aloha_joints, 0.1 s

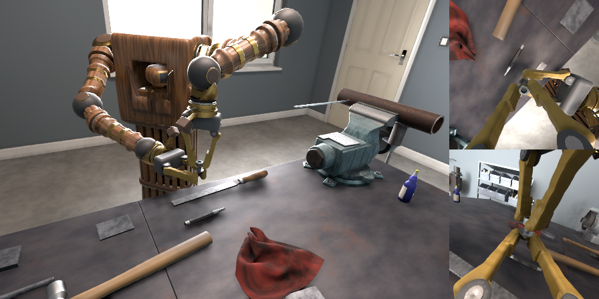R joints 62 -12 86 61 104 -16 -40, 485 325 99, 40 92 2, 92 -40 2, 15. L joints 133 49 38 101 -69 -65 -134, 484 331 141, 8 0 -100, 16 -99 1, 17. Torso joints 346. Camera 1008 524 457, -87 -22 -45, -27 96 6
[2.317, 0.860, 0.660, 1.766, -1.212, -1.141, -2.347, 0.17, 1.086, -0.211, 1.509, 1.066, 1.810, -0.271, -0.705, 0.15, 0.346]

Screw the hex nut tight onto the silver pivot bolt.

[2.325, 0.859, 0.647, 1.768, -1.204, -1.133, -2.266, 0.27, 1.084, -0.207, 1.508, 1.069, 1.806, -0.274, -0.702, 0.00, 0.346]
